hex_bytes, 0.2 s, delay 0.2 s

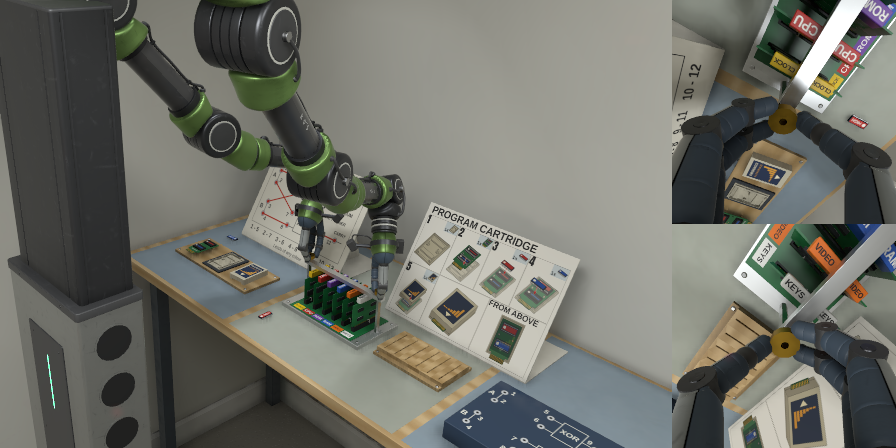R 145 825 1481, 1 100 2, -2 -2 100, 15, tips 0 -17 145, 12 15 145, -12 14 145. L -26 824 1655, 2 100 1, -36 2 -93, 15, tips 0 18 144, 12 -14 145, -12 -15 145. Base. Camera 1754, 2 41 91, 100 -5 0

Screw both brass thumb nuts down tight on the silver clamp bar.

8038018058117EDD3DFF68008008008008008008008008007F37FC7F57FE80AD29FFB800800800800800800800800800800800800
